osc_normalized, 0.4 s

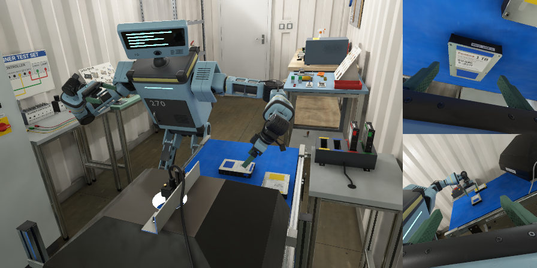R 430 -129 348, 2 99 -12, 96 -6 -28, 110. L 368 529 71, -1 -57 -82, 100 0 -1, 110. Base. Camera 1454 764 667, -85 -35 -39, -36 93 -6

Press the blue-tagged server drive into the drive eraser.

[0.000, 0.000, 0.000, 0.000, 0.000, 0.000, -1.00, 0.003, -0.078, -0.097, 0.000, 0.000, 0.000, -1.00, 0.000, 0.000, 0.000]
